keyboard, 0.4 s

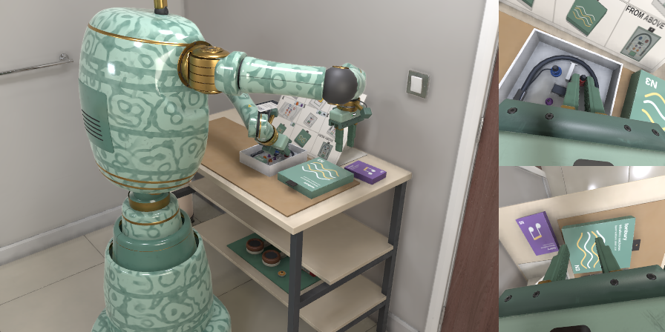R 286 693 1498, 0 100 -1, -75 0 -66, 43. L 116 800 1680, 45 69 56, 78 -1 -63, 10. Base. Camera 844, 0 45 89, 100 1 0

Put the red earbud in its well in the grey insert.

L> z15
